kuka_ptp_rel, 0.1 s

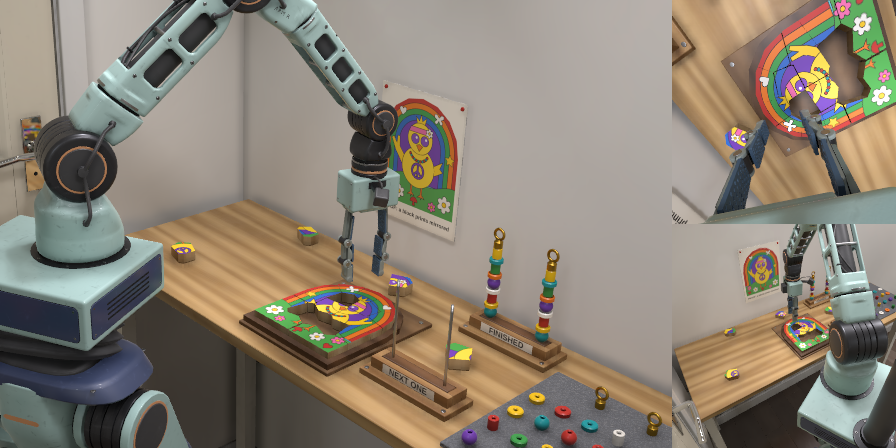R joints 46 39 5 101 -5 40 -88, 400 -341 88, -1 0 -100, -75 66 1, 52. Torso joints 382. Base. Camera -1116 -807 848, 87 30 -39, 34 -94 4

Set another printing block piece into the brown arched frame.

PTP_REL {A1 -1.82, A2 2.38, A3 -1.58, A4 -4.75, A5 1.55, A6 1.94, A7 6.24}
